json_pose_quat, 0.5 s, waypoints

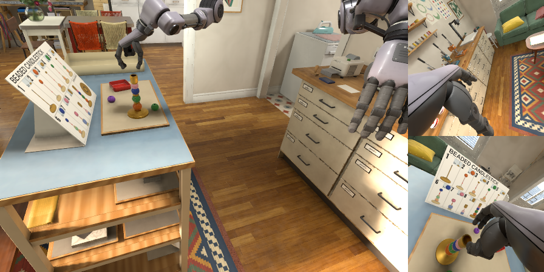R 460 -333 229, 0 1 -100, 48 -88 -1, 41, tips 16 23 124, 23 80 125, 5 79 125, -11 40 65, -27 38 59. L 593 424 332, 0 0 -100, -100 0 0, 96, tips 15 12 123, 26 -105 124, 5 -106 125, -16 -106 122, -40 -102 103. Base. Camera 1092 346 542, -72 -38 -58, -51 86 6
{"right": {"position": [0.460, -0.333, 0.229], "rotation": [0.003, -0.969, -0.246, 0.001], "gripper": 0.041, "thumb": [0.016, 0.023, 0.124], "index": [0.023, 0.080, 0.125], "middle": [0.005, 0.079, 0.125], "ring": [-0.011, 0.040, 0.065], "little": [-0.027, 0.038, 0.059]}, "left": {"position": [0.593, 0.424, 0.332], "rotation": [0.000, -0.707, 0.707, 0.000], "gripper": 0.096, "thumb": [0.015, 0.012, 0.123], "index": [0.026, -0.105, 0.124], "middle": [0.005, -0.106, 0.125], "ring": [-0.016, -0.106, 0.122], "little": [-0.040, -0.102, 0.103]}, "base": [0.000, 0.000, 0.000]}

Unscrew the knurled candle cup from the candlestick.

{"right": {"position": [0.460, -0.333, 0.227], "rotation": [-0.001, -0.972, -0.236, 0.001], "gripper": 0.056, "thumb": [0.015, 0.014, 0.125], "index": [0.024, 0.081, 0.125], "middle": [0.005, 0.082, 0.125], "ring": [-0.011, 0.040, 0.066], "little": [-0.027, 0.038, 0.060]}, "left": {"position": [0.592, 0.425, 0.332]}}
